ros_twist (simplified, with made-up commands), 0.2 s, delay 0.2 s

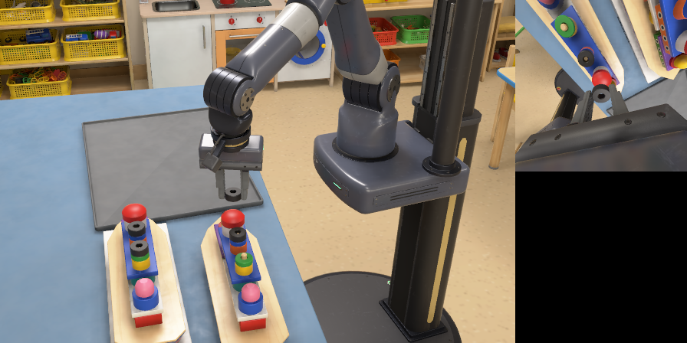R 489 260 215, -6 -16 -98, 92 -40 1, 31. Base. Camera 794 1232 865, -29 -81 -51, -94 34 0

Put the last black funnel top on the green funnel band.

twist: {linear: {x: 0.009, y: 0.172, z: -0.041}, angular: {x: 0.00, y: 0.00, z: 0.00}}
gripper: {position: 0.020}
cmd_vel: {linear: {x: 0.000, y: 0.000}, angular: {z: 0.00}}
